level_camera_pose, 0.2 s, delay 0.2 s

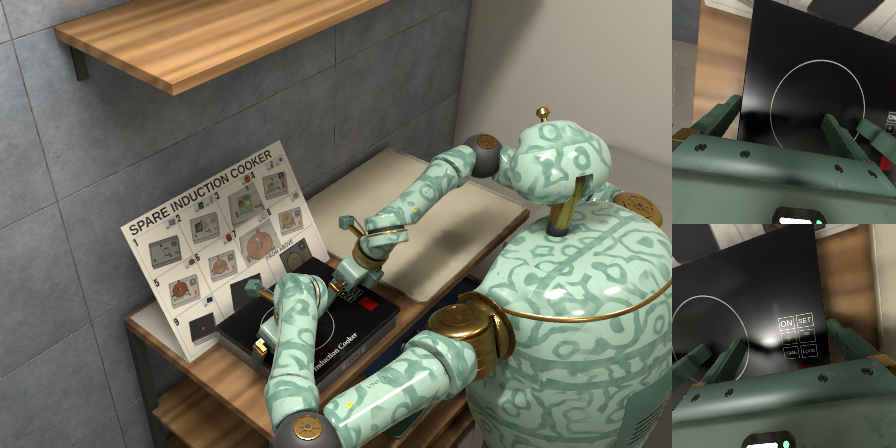R 25 1015 1080, -38 91 15, 62 13 78, 110. L -94 1014 942, -22 91 36, 69 -12 71, 110. Base. Camera 1079, 1 61 79, 100 -1 0
R506754520462591515562513578110 L477754485478591536569488571110 B500500500

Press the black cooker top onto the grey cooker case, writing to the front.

R505752518460591512560516579108 L478752487482590539570484570110
